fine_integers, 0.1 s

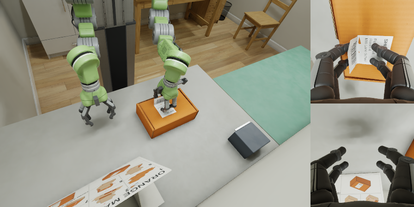R 493 -293 946, 21 -1 -98, 2 100 0, 66, tips 19 -41 147, 18 41 147, -18 41 147, -18 -41 147. L 540 -14 942, -9 1 -100, 100 -2 -9, 36, tips 18 26 147, 18 -26 146, -18 -27 147, -18 26 147. Base. Camera 910 -346 1554, -49 38 -78, 49 86 11
49350,-29299,94621,360,29336,-42,6634,1850,-4103,14687,1842,4131,14687,-1842,4054,14661,-1842,-4078,14676,54002,-1413,94203,-21916,-21481,963,3586,1824,2613,14677,1842,-2572,14612,-1842,-2695,14702,-1842,2572,14651,0,0,0

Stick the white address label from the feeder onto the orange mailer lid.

49317,-29310,94646,357,29333,-47,6647,1846,-4104,14691,1842,4194,14685,-1842,4080,14663,-1842,-4063,14678,53831,-1305,93534,-21648,-21218,1441,3588,1822,2614,14675,1842,-2621,14618,-1842,-2673,14711,-1842,2598,14700,11,-1,1
